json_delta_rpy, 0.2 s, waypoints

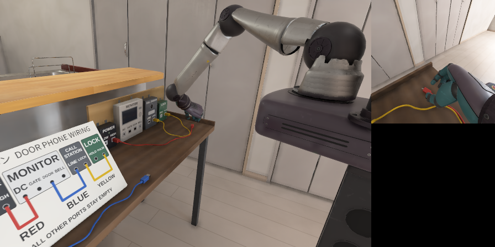R 618 -215 763, 45 -38 -81, -64 -77 0, 12, tips 15 28 124, 15 66 126, 7 44 74, -10 40 66, -22 39 60. Camera -34 601 1127, 60 -71 -36, -74 -67 7

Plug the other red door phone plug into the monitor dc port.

{"arm": {"position": {"x": 2.4, "y": -9.0, "z": -10.3}, "rotation": {"roll": -0.3, "pitch": -0.1, "yaw": -0.5}, "grip": 0.12, "thumb": {"thumb_x": 0.3, "thumb_y": -0.6, "thumb_z": 0.0}, "index": {"index_x": -0.1, "index_y": 0.0, "index_z": -0.1}, "middle": {"middle_x": 0.0, "middle_y": -0.4, "middle_z": -0.2}, "ring": {"ring_x": 0.0, "ring_y": -0.3, "ring_z": -0.5}, "little": {"little_x": 0.5, "little_y": 0.7, "little_z": -0.6}}}
